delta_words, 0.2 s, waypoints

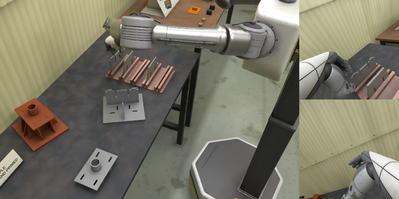R 29 534 1390, -61 46 -64, -75 -10 65, 104, tips 9 -10 133, 25 112 135, 7 113 135, -11 113 131. L -163 865 1193, 2 98 21, 75 12 -65, 24, tips 15 -30 134, 26 -71 135, 7 -71 135, -11 -43 71. Camera 1037, 0 71 71, 100 0 0

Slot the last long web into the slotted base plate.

R right 0 tipaway 0 L left 12 down 9 away 48 tipaway 2 ccw 11 tipright 7 open 1t500500500r500500500
